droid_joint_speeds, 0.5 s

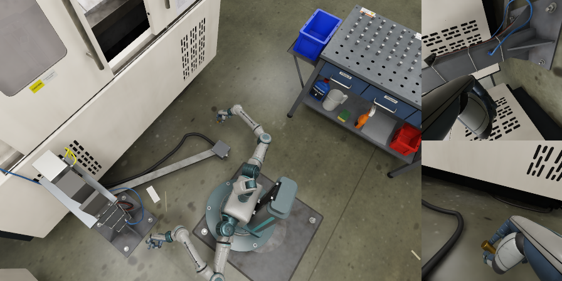R joints 147 101 33 69 -45 -68 3, 476 -596 137, 7 44 -90, 97 -22 -4, 0, tips 15 33 121, 16 61 122, 7 33 70, -8 29 64, -17 31 57. L joints 110 111 89 139 5 91 144, 431 505 372, 18 91 -37, -98 19 0, 0, tips 21 -45 80, 18 -50 119, 6 -37 89, -9 -31 78, -20 -32 71. Torso joints 28. Camera 126 462 2066, 15 -40 -90, -90 -44 4

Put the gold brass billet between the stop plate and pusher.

[-0.13, -0.36, -0.42, -0.03, 1.18, 0.19, -0.30, 1.00, 0.000, 0.000, 0.000, 0.000, 0.000, 0.000, 0.000, 0.000, 0.000, 0.000, 0.000, 0.000, 0.000, 0.000, 0.000, 0.00, 0.00, 0.00, 0.00, 0.00, 0.00, 0.00, 1.00, 0.000, 0.000, 0.000, 0.000, 0.000, 0.000, 0.000, 0.000, 0.000, 0.000, 0.000, 0.000, 0.000, 0.000, 0.000, 0.000]
